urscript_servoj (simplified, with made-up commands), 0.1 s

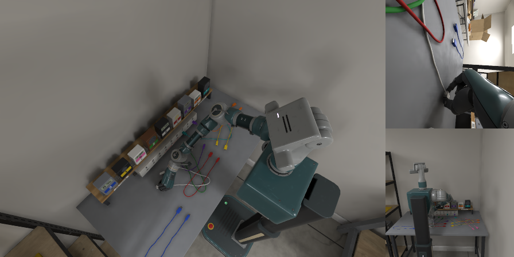R joints 68 10 -119 74 -13 15 18, 468 203 14, 49 52 -70, -72 69 1, 5, tips 15 32 124, 17 59 126, 6 44 70, -10 40 62, -21 39 55. Torso joints 810. Base. Camera 120 353 1119, 34 -44 -83, -79 -61 0
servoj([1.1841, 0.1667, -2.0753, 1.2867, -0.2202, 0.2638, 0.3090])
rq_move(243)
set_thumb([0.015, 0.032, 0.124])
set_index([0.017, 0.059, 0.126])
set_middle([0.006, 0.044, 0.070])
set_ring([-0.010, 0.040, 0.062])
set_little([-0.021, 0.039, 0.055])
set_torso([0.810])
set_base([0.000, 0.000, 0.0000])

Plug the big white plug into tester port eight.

servoj([1.2036, 0.1755, -2.0808, 1.3116, -0.2173, 0.2570, 0.3197])
rq_move(255)
set_thumb([0.018, 0.052, 0.117])
set_index([0.020, 0.036, 0.116])
set_middle([0.006, 0.044, 0.067])
set_ring([-0.010, 0.040, 0.059])
set_little([-0.020, 0.039, 0.054])
set_base([0.000, 0.000, -0.0006])
